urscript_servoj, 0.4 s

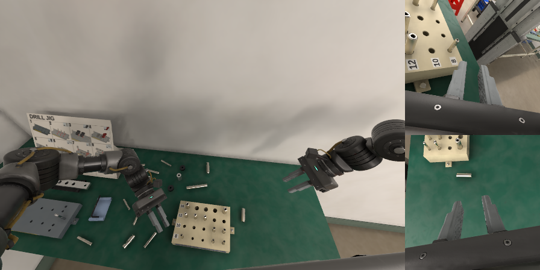R joints 91 80 -107 127 -52 15 -133, 350 -330 210, 0 58 -82, 100 0 0, 30. L joints 66 30 -108 91 -59 47 27, 284 125 94, -79 -49 -37, -61 68 41, 19. Torso joints 849. Base. Camera 130 -7 725, 68 -5 -73, -8 -100 0
servoj([1.5852, 1.4031, -1.8678, 2.2225, -0.9024, 0.2625, -2.3215]) # right
rq_move(186) # right
servoj([1.1438, 0.5162, -1.8815, 1.5832, -1.0300, 0.8160, 0.4699]) # left
rq_move(210) # left
set_torso([0.849])
set_base([0.000, 0.000, 0.0000])

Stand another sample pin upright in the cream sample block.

servoj([1.5845, 1.4025, -1.8684, 2.2233, -0.9018, 0.2602, -2.3209]) # right
servoj([1.1205, 0.7619, -1.7793, 1.7006, -1.1056, 0.6644, 1.1852]) # left
rq_move(186) # left
set_base([0.000, 0.000, -0.0001])
